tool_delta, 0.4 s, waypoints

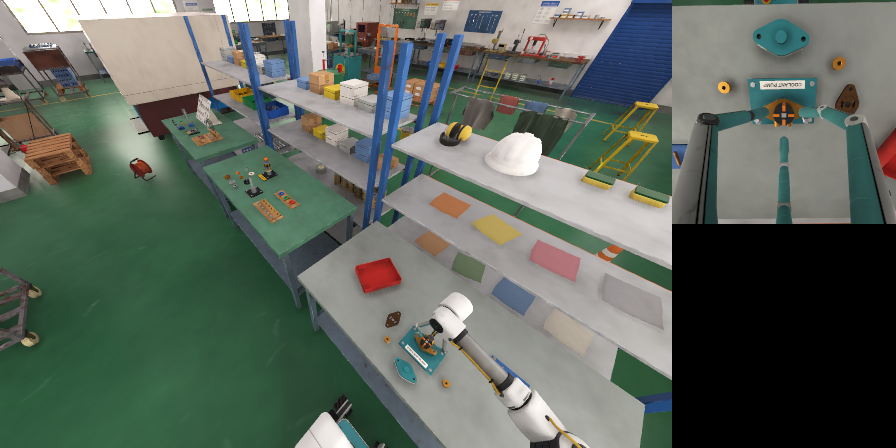R 386 1000 321, 0 100 0, -18 0 98, 52, tips 0 -33 199, 28 17 199, -28 16 199. Base. Camera 1986, 0 71 71, 100 0 0

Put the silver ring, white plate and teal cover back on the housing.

R542474488500500501542t500480500i518510500m482510500
